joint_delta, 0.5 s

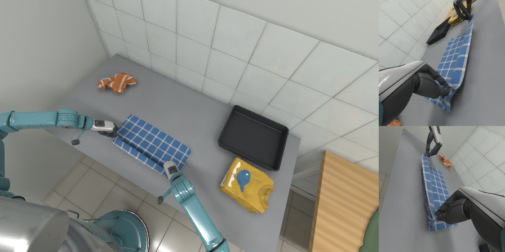R joints 96 65 -79 125 79 -55 15, 497 -179 874, 4 4 -100, 67 74 6, 0, tips 9 45 124, 20 49 125, 5 52 127. L joints 105 60 -91 119 78 -50 17, 531 175 867, 4 -4 -100, -70 71 -6, 0, tips 17 -42 125, 22 -56 127, 3 -46 124. Torso joints 165. Base. Camera 342 -291 1692, 45 15 -88, 45 -89 7

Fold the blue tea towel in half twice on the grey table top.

R456508470556419488557500t509519492i500486493m500490495 L465508477546434491550501t501471486i498522490m502507496
